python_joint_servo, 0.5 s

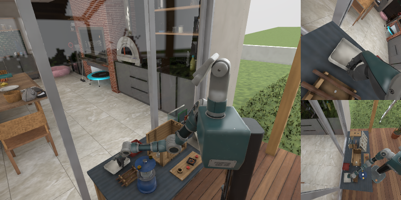R joints 26 12 -8 59 -6 -62 44, 612 -274 805, -11 7 -99, 79 -60 -13, 0, tips 15 41 124, 25 52 126, 7 53 124, -9 40 60, -21 40 54. Torso joints 857. Base. Camera 229 650 1803, 13 -89 -43, -99 -12 -5
arm.servo_j([0.448, 0.213, -0.144, 1.038, -0.104, -1.080, 0.769])
arm.gripper.move(0.000)
arm.move_thumb(0.015, 0.041, 0.124)
arm.move_index(0.025, 0.052, 0.126)
arm.move_middle(0.007, 0.053, 0.124)
arm.move_ring(-0.009, 0.040, 0.060)
arm.move_little(-0.021, 0.040, 0.054)
torso.move(0.857)
base.move(0.000, 0.000, 0.000)

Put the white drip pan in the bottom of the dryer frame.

arm.servo_j([0.378, 0.233, -0.153, 1.270, -0.165, -1.166, 0.803])
arm.move_thumb(0.021, 0.078, 0.103)
arm.move_index(0.018, 0.032, 0.116)
arm.move_middle(0.005, 0.034, 0.114)
arm.move_ring(-0.010, 0.041, 0.056)
arm.move_little(-0.021, 0.041, 0.051)
